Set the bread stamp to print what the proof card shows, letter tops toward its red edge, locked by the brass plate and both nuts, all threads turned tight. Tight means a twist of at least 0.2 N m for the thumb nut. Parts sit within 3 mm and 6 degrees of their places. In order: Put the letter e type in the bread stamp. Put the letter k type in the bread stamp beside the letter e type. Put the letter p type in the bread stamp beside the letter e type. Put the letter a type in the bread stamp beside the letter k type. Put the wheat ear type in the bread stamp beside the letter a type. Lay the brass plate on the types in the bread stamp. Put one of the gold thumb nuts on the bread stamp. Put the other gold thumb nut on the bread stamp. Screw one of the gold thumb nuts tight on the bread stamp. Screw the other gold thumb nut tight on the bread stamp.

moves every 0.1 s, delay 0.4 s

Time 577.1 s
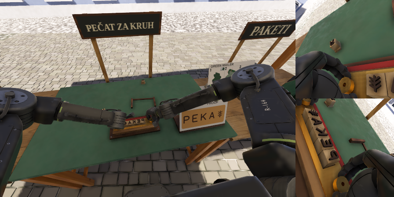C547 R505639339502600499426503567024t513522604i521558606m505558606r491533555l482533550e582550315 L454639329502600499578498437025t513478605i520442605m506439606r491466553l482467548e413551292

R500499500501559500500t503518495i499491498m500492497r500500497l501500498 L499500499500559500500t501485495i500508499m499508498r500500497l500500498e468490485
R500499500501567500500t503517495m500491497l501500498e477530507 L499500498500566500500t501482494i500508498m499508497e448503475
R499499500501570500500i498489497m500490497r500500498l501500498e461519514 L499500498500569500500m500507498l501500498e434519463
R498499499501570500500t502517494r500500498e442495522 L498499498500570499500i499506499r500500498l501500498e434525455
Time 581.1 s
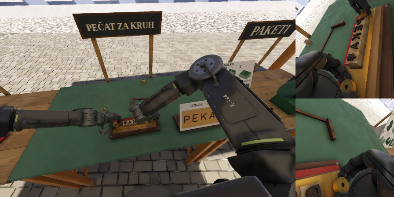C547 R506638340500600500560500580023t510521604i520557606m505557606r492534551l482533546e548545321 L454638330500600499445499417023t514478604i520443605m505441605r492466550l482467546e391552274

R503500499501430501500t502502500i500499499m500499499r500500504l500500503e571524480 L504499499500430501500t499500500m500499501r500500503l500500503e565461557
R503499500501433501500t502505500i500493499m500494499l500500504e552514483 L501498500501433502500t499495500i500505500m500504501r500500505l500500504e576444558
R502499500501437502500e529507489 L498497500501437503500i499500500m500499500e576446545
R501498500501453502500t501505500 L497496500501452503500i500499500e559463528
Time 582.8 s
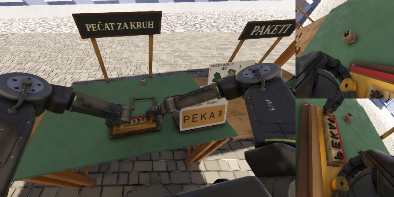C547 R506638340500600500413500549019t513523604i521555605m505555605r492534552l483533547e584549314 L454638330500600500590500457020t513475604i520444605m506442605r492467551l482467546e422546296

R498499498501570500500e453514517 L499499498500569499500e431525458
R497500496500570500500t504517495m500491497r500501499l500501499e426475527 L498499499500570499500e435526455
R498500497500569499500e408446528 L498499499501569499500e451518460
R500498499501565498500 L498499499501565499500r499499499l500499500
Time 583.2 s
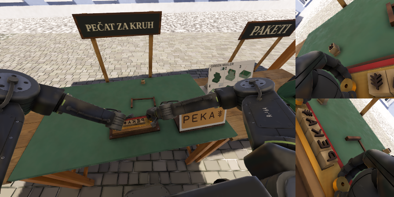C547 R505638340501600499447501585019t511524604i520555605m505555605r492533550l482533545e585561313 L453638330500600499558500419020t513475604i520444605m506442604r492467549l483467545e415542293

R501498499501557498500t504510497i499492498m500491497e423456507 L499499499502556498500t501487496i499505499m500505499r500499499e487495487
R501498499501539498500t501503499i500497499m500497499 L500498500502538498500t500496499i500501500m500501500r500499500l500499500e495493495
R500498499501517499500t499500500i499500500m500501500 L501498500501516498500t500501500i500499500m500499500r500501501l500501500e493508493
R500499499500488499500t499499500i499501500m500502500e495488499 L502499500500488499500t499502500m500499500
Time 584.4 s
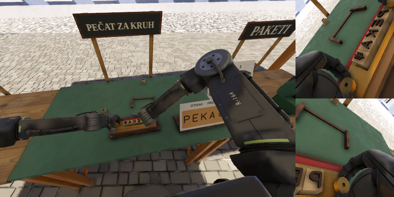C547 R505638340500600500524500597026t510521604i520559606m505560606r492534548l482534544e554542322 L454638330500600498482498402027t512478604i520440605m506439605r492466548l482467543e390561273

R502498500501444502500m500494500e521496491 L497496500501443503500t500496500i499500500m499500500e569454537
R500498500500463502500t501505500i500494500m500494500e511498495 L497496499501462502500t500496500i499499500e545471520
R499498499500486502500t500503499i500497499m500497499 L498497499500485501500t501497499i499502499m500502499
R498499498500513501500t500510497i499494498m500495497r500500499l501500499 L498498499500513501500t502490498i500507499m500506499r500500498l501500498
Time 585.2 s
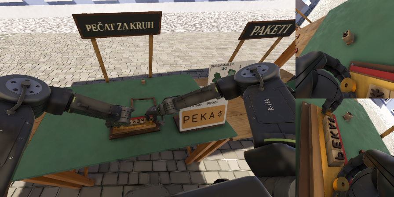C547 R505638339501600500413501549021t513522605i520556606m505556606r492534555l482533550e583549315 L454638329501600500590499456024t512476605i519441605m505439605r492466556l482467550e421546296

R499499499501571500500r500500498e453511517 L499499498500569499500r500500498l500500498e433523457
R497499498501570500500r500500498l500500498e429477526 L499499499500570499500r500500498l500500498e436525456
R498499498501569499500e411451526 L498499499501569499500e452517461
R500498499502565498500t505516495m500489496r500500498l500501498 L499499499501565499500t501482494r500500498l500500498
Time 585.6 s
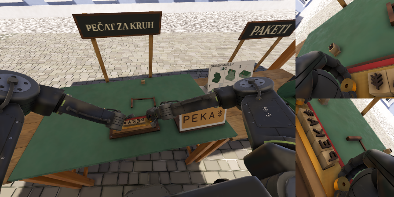C547 R505639339501600499446502584019t511524604i520555605m505557605r492534553l483533548e585560313 L453638330500600500558500419020t513476604i520444605m505443605r492466553l483467548e415543293

R501497499502557498500t504511497i498493498m500491497l500500499e424458507 L499499499502556498500t501487496i499505498m500505498e486495486
R501497499501539498500t501503499i499498499m500497499r500501500l500500501e448475501 L500498500501538499500t500496499i500502500m500501500r499500500l500500501e496496495
R501497499501517499500t499499500i499500500m499500500r500500501 L501498500501516498500t500501500i500499500m500499500r500500501l500500501
R501498499500489499500t499498500i500501500m500501500 L501499499501488499500t499502500i500499500m500499500
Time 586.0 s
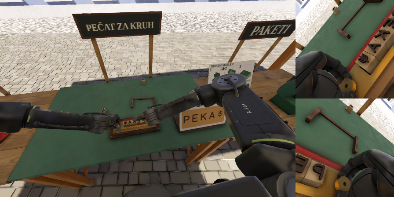C547 R505639339499600498522502597019t509525604i521555605m505558605r492534551l482533545e566557320 L454638330499600498483498401020t512476605i520444605m505443605r492466551l483467546e395549280

R501498499500465500500t499498500i500501500m500502500e510484499 L501499499500464500500t499502500i500498500m500498500
R501499499500447500500t500497500i500501500m500502500e525485499 L500499499500445500500t499502500i500497500m500497500
R501499498500437500500t500497500i500502500m500503500e547495498 L500498500501435500500t500503500i500497500m500496500
R502500498500432500500e568513494 L500499500501431500500i500497500e524530519
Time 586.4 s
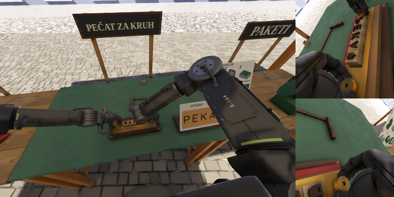C547 R505639339500600500567501575021t510524604i521557605m505559606r492534550l482533545e548546321 L454638329500600499438499422022t513477605i520443606m505442605r492466550l482467546e392548276

R502500499500430501500t501498501i500502500m500499500r500500502l500500501e580524488 L502499500501430500500i500499500m500499500e537512534
R503500499500430501500t502498501r500500503l500500502e578526482 L504500499500430501500t500502500m500502500r500500501l500500501e556478552
R503499500501431501500t503503501i499495500m500496500r500500505l500500504e563521480 L503499499501431502500t500495500i500504500m500503500r499500505l500500504e573449560
R503499500501435501500t502506500i499494500m500494500e539512486 L500498500501434503500t500494500i500506500m500505500e579442553
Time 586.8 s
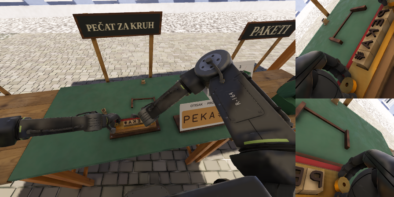C547 R505638340500600499524501597026t510521604i521558605m505562606r492534550l482533546e554542322 L454638330500600498483498402028t512480605i520440606m505439605r492466551l482467546e391561273

R502498500501444502500i499494500m500494500e520497491 L497496501501443503500m501500500l500500503e570454537
R500497500501464503500t500506500i500496500m500499500 L497496500501462502500t500495500i499500500e546473520
R499497500501487503500t500505499i499496499m500497499e506503498 L498497499500485502500t501499499i499502499m500501499
R498499499500514501500t500512496i499494498m500494497r500500498l500500498 L498498499500512501500t502491498i499505499m500505499r500500499
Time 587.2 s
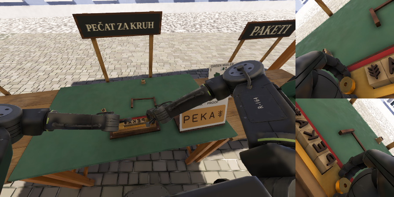C547 R505639339502600499447502585028t511519605i521559606m505560606r492534553l482533548e578549317 L455639329503600498558497418030t512481605i520439606m505439605r492467552l482467547e404558287

R499499499500536500500t500517494i499492497m500491496l501500498 L498499499500535501500t502485495i499510498m499508498r500500497l501500498
R500499499500553500500t500513496i499494498m500493497r500500497e501541496 L499499499500553500500t502480493i499511497m500509497
R500498500500564500500t501514496m500492497l501501498 L499499498500563500500i499509498m500507498e456497479
R500498500501569500500t502515495i498493498m500490496r500500498e470527510 L499499498500568500500r500500498l501500498e439512468
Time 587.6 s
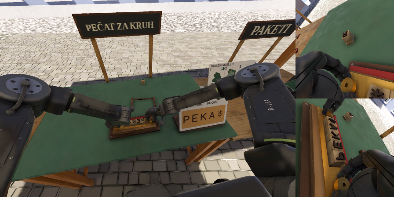C547 R505638339500600500413500549022t513522605i520555606m505558606r492534556l482533550e583549315 L454638330501600500590499456024t512477605i520441606m506440605r491466556l482467550e421546296

R500499500501570500500t502516495i498491498m499489496r500500498l500500498e453511517 L499499498500570499500r500500498e431524458
R499499498501570500500r500500498l500500498e430478525 L499499499500570499500t501482494r500500498l500500498e437525454
R500499498501569499500i499491497r500500498e411451526 L499499499501569499500i498509497r500500498l500500498e451518460
R502498499501565498500r500500498l500500498e409444517 L499499499501565499500e470506473
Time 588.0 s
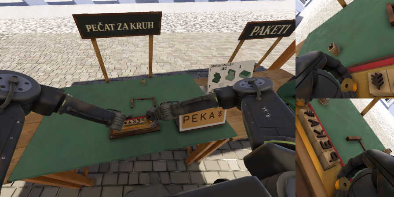C547 R505639339501600499446501584019t512525604i520554605m505558606r492534553l483533548e585560313 L454638330500600500559500419020t513476604i520444605m505444604r491466553l482467548e415543293

R503497499501557498500t502510497i499494498m500491497l500500499e423457506 L499498499502556499500t501487496i499506498m500505498e487495488
R503497499501540498500t500503500i499498500m500497500r500500501l500500501 L500498500502538498500t500496499i500502500m500501500r500500501l500500501e496492496
R503498498501518499500t499499500i499500500m500501500l500500501 L502498499502516499500t500501500i501500500m500499500
R503498498500489499500t499498500i499501500 L502498499501489499500t499502500i500499500
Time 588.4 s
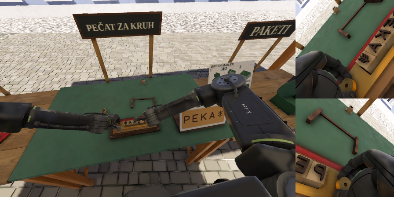C547 R505639339499600498522502598018t511526604i520554606m505559606r492534551l482534545e567558320 L454639329499600498484498401020t513476604i520444606m505443605r492467551l482467546e396549280

R503499498500465499500i499501500m500502500e510486499 L502499498500465500500t499502500i500499500m500498500
R502499498500447499500t499498500i499501500m500502500 L501499499500446500500t499502500i500497500m500497500
R502499498500437500500t499496500i499503500m500504500e546495497 L500499500501435500500t500503500i500496500m500496500e509543503
R501499498499432500500m500502500e569512494 L500498501501431500500m500496500e524530519
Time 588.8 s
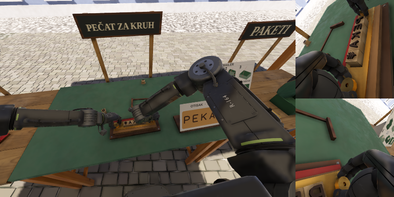C547 R505639339500600500567500575021t513525605i521556606m505560606r492534551l482534545e548547321 L454639329500600499438500421022t514477605i521443606m505443605r492467551l482467546e392549276

R502500499500430501500t500498500i500503500m500500499e581524488 L502499500501429500500t500503500m500498500r500500501e537511534
R503500500500430501500t500498500m500497500r500500502l500500501e578526482 L504500499500430501500m500501500r500500502l500500501e556477552
R504499500501431501500t501504500i501494499m500496499r499500505l500499505e565520480 L503500499500431502500t500496500i499505500m500503500r500499504l500500504e574450560
R503499500501435501500t501505500i500492499m500495500e540513486 L499497500501435503500t500494500i499506500m500504500e578442553
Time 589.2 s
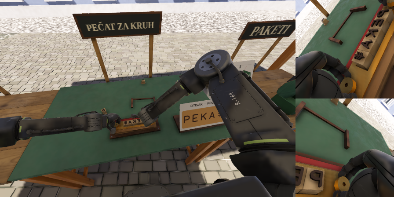C547 R505638340501600500524500597026t512522605i520559606m505562606r492534551l482534545e554542322 L454638330500600498483498402027t513479605i521440606m505439605r492467551l482467546e390561273

R502499500501444502500m500495500e519495492 L497496500501443503500i499506500m500505500e568454536
R499498501501463503500t500504500i500499500m500495500l500500501e507493497 L496496500501462503500t500495500i500500499m500499500r500500501e546473520
R499497500t500501500i500499500m500499500 Lt500498500m500498500
R499498500500495501500t499509498i499495499m500498499r500500498l500500499 L498497499t501494498i499505499m500503499r500500499
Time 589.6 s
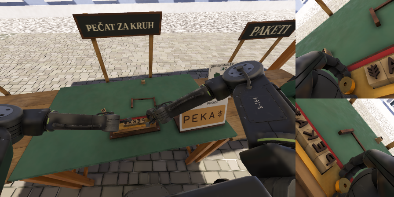C547 R505639339502600499447502585028t512520605i520560606m505561606r492534553l482533547e578549317 L455639329503600498558497419030t513481605i520439606m505438605r492467553l482467547e405559287

Rt500517495i499492498m500495498l501500498 Lt502487496i499509499m500507498r500500497l501500498
R499499500t499514496i499494499m500495498r500500497 Lt501490497i499508499m500506499
Rt499514496i499493498m500493498l501500498 Lt501491498i499506499m500502500
Ri499493498r500500498l501500498 Lt501489497i499507498r500500498l501500498
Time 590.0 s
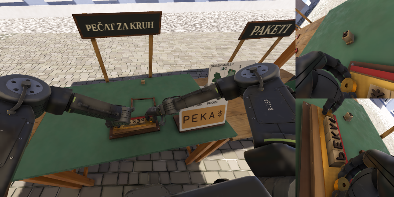C547 R505639339500600500413500549022t514522605i520556606m505557606r491534556l482533550e583548315 L454638330501600500590500457025t512477605i520441605m505439605r492466556l482467550e421547296

Rt499517494i499491497m500492497r500500498 Lt502487496i499508498m500503499r500500498
R499499499500511500500r500500498l500500498 L500500499500511500500r500500498l500500498
R500499500500527500500t499518494m500492497r500500498l500500498 L500500500500528499500t502485496i499509498m500504499r500500498l500500498
R500499500500546500500t499519494m500492497r500500498 L500499500500546499500t502484495i499510497m500505498r500500498e483485492
R500499501501559500500t501519494r500500498l500500498 L500499500500558499500t501486496i499509498m500504499r500500498l500500498e465489484
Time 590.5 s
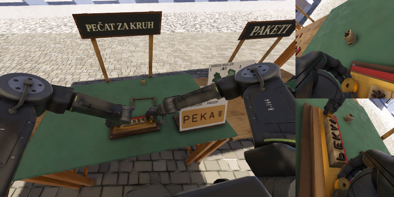C547 R505638339500600500412500548019t514524605i520554605m505557605r491534553l483533547e583548315 L454638330500600500591500458021t512477605i520443606m505443605r492466552l483467547e422546296

R500499501501566500500m500491497r500501498l500501498 L500499499500565499500t502484495m500504499r500500498e448503474
R500499501501569500500e464526511 L500500499500569500500t502482494i498509497m500505498r500499498l500499498e435519462
R499500499500569500500e444498521 L499500499500570500500t503481494i498510497e433526456
R500500498500569499500r500501499l500501499e419461527 L499499499501570500500e442524457
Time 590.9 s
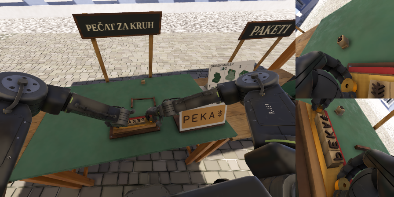C547 R505639339501600499426501568018t512524604i521553605m505557605r492533551l482533545e586556314 L454638330500600500578500437020t512477604i520444605m505444604r492466550l482467546e419544295

R502499499501566498500e409442524 L499499499501567499500r499499499l500499499e460513466
R504498499501562497500t504516495m499488496 L499499499501562498500t502483495i499509498l500499500
R504498500501548498500t502507498i499496499m500494498e438465503 L500499499501547498500t501491498i499504499m500502500e492492493
R504498499500529499500t499500500i500499500m500499500r500499501l500499501e464483500 L501498500501528498500t499500500i500501500m500500501r501501501l500501500
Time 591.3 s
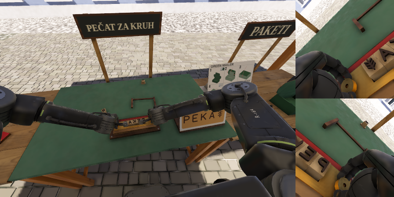C547 R505639340499600499494501600018t511525604i521553605m505558605r492534549l482534544e577565316 L454639330500600498513498401020t512476604i520445605m505444604r492466548l482466543e402547286

R503498499500502499500t498499500i500501500m500501500e486487499 L503499499501501499500t499502500i499500500m500499500e490520489
R503498498500476499500t499499500i500501500m500502500e503486499 L502499499500476500500t499502500i500499500m500498500
R502499499500454499500t499499500i499502500m500503500 L501500499500454500500t499501500i500498500m500497500
R502499499500440500500t499498499i499503500m500504500e537490498 L500499500501440500500t500502500i500497500m500496500
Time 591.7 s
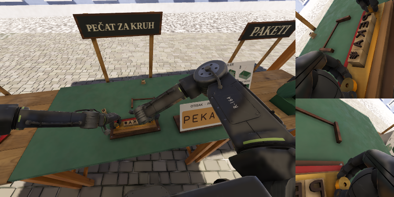C547 R506639340499600500560501580018t512526604i521554605m505559605r492535548l482534543e552549322 L454639330499600499445499417020t513476604i520444606m505444604r491465547l482465543e394548277

R502499498499433500500t500495499i499505500r500500502l501500501e560504496 L500498500501432500500e517536511
R502500498499430500500t501495499m500500499l501499502e576518491 L502498500501429500500m500499500e530521526
R503499499500429500500t502497500m500498500r500501504l501499504e580525485 L503499500501429500500m500501500e546495543
R503500499500428501500t502500501i500499500m500499500r500499504e572524480 L504500499500430501500t500499500i500501500m500499501r499501503l501501503e565461557
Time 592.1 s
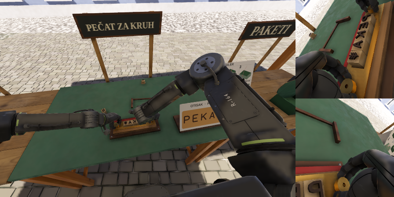C547 R505638340500600500550500587024t511522605i521556605m505561606r492534549l482533544e549544321 L454638330500600499456499410025t512479605i520442606m505442604r492466548l482466543e390556273

R503499500501431502500t501504501i500494500m500495500r500500504l500500504e554514482 L501499500501433502500t500494500i500506500m500504501r499500507l501501507e576445558
R502499499501436502500t500505500m500495500e531506489 L498496501501437503500m500499501e576446546
R501497500502452503500t500506500i500494500m500495500e516500493 L496496500501452503500t500494500i500501500e558464528
Rt500506500i500498500m500495500r500500501 Li500499499r500500502e535480514
